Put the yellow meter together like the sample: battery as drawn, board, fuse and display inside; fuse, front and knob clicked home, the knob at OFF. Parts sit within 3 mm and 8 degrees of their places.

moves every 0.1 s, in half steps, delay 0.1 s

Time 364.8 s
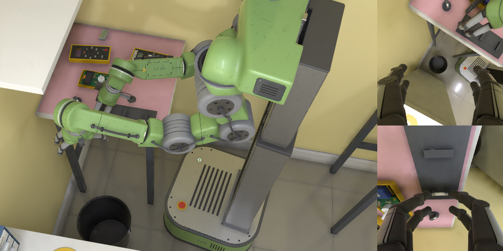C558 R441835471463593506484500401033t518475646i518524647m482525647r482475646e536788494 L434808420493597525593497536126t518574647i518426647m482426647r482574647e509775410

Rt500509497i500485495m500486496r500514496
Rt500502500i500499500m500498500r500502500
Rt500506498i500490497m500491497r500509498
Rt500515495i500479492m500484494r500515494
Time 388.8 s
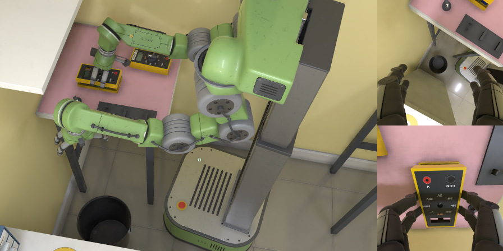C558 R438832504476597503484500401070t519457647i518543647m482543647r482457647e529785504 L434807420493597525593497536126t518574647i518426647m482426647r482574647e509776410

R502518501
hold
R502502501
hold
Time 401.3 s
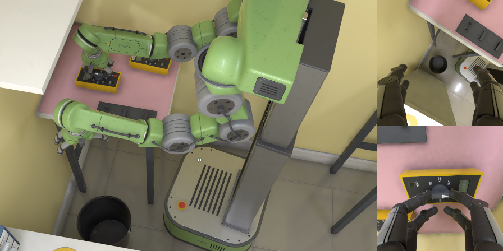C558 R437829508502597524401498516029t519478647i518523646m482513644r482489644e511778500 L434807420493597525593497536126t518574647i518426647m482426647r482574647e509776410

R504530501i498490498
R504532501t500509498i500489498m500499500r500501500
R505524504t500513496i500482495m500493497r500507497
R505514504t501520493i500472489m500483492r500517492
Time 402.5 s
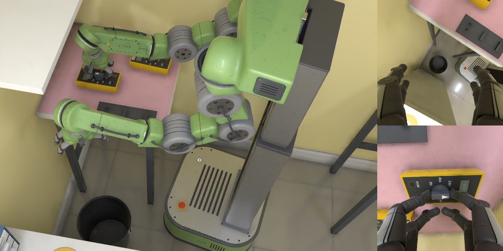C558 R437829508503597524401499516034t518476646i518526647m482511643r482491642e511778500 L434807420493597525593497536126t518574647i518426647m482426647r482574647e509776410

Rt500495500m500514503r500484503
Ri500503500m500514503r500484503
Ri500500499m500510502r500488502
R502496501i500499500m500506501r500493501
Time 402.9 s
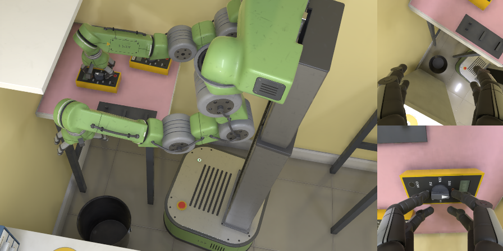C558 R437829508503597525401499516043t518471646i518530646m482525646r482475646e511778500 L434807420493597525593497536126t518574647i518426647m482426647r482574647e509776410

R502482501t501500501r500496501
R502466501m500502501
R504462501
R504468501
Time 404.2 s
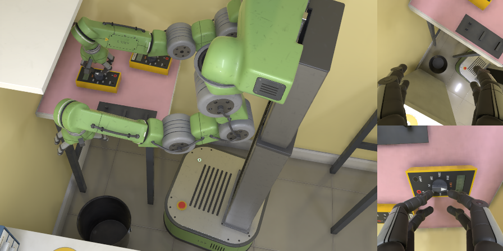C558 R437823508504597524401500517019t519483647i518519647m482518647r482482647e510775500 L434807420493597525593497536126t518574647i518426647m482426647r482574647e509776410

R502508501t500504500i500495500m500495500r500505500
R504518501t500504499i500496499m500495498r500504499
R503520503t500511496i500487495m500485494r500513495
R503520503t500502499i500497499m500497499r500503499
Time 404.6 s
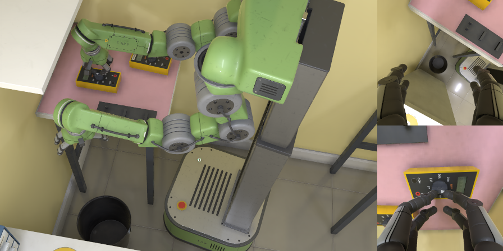C558 R437825508504597524401500517005t519491645i518511645m482510645r482489645e510776500 L434807420493597525593497536126t518574647i518426647m482426647r482574647e509776410

R503524503t500497501i500501501m500503501r500499501
R503528503t500492504i500505504m500506503
R505532504t500491504i500506504
R507538504t500491505i500508505
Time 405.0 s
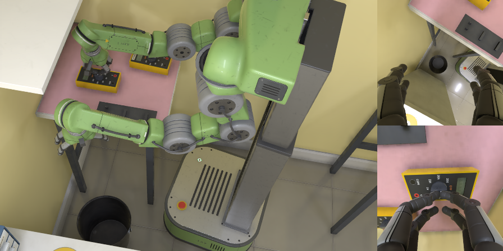C558 R436826508503597523401499517000t518492644i518507644m482512646r482488646e510777500 L434807420493597525593497536126t518574647i518426647m482426647r482574647e509776410

R509540505t500490505i500509505
R509538505t500489505i500511505
R509526505t500488506i500512506
R510512503t500487506i500513506
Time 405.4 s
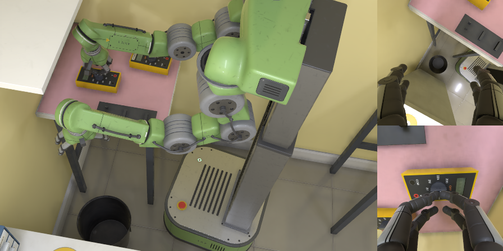C558 R436826508502597522401498517000t518492644i518507644m482512647r482488646e510777501 L434807420493597525593498536126t518574647i518426647m482426647r482574647e509776410

R508496502t500486506i500515506
R508482502t500486506i500516506
R508472502t501490504i500513504
R506468500t500501500i500504501
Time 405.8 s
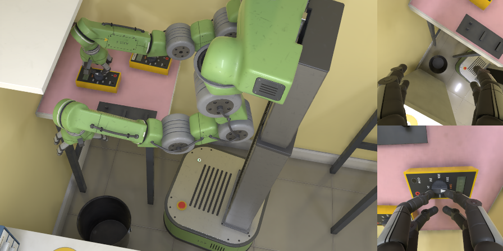C558 R436823508504597523401500517026t518478650i518521650m482512647r482488646e510776500 L433808420494597525593497536126t518574647i518426647m482426647r482574647e509776410

R504476499t500508497i500494497
Ri500491497
Rt500506497
Ri500496499
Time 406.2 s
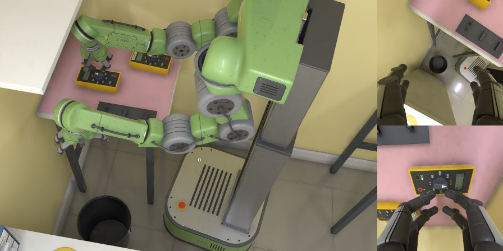C558 R437820508504597524401500517012t518486647i518514648m482512647r482488646e510774500 L434807420493597525593497536126t518574647i518426647m482426647r482574647e509776410

R504496501t500499499i500500499m500502500r500497500
R511476499t500492500i500507499m500508500r500492500
R521458494t500487500i500513499m500513500r500487500
R542454483t500484500i500517500m500517500r500483500
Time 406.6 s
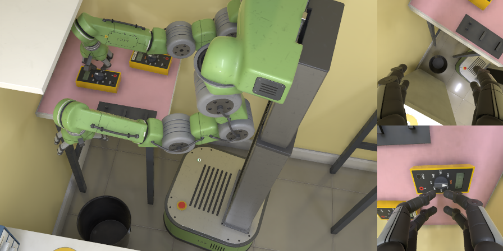C558 R438816507504597524401500517022t518480647i518519646m482518647r482482646e511773500 L433808420493597525593497536126t518574647i518426647m482426647r482574647e509776410

R564460473t500483500i500519500m500519500r500481500
R576464470t500482500i500519500m500519500r500481500
R576466470m500514500r500486500
R576468470501502498500
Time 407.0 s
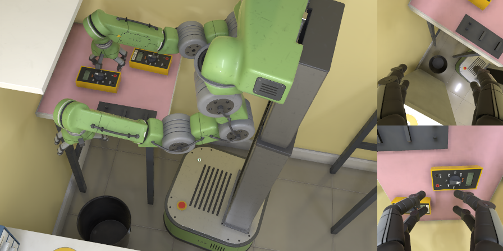C558 R452808501503597524401499517064t518459647i518540647m482539647r482461647e522771498 L434807420493597525593497536126t518574647i518426647m482426647r482574647e509776410

R571470471
R559476478
R542482483
R524492490
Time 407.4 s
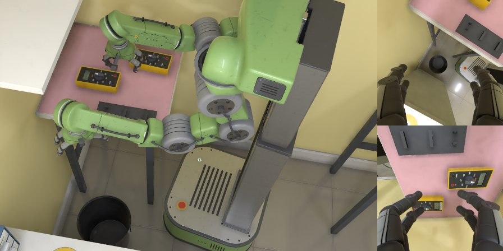C558 R463803496503597524402499517069t518457647i518542646m482542647r482457646e533765498 L434807420493597525593497536126t518574647i518426647m482426647r482574647e509776410

hold
hold
hold
hold
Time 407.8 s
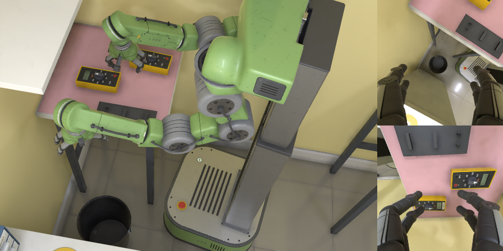C558 R464803496504597524402500517069t518457647i518542646m482543647r482457646e534764498 L433808420493597525593497536126t518574647i518426647m482426647r482574647e509776410

R504498501
hold
hold
hold
hold
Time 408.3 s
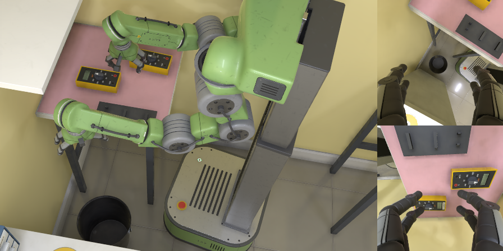C558 R464803496504597524402500518069t518457647i518542646m482543647r482457646e534764498 L434807420493597525593497536126t518574647i518426647m482426647r482574647e509776410

hold
hold
hold
hold
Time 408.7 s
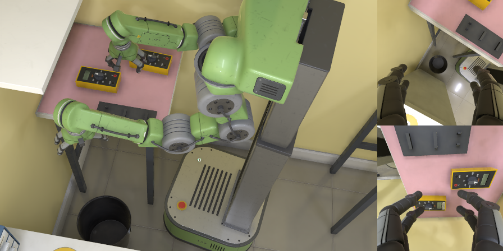C558 R464803496504597524402500518069t518457647i518542646m482543647r482457646e534764498 L434807420493597525593497536126t518574647i518426647m482426647r482574647e509776410

hold
hold
hold
hold
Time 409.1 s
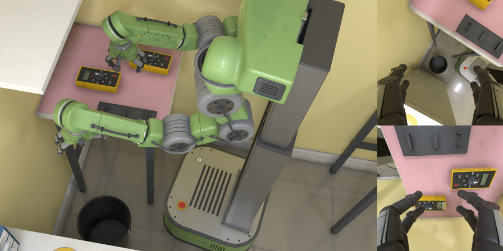C558 R464803496504597524402500518069t518457647i518542646m482543647r482457646e534764498 L434807420493597525593497536126t518574647i518426647m482426647r482574647e509776410

done
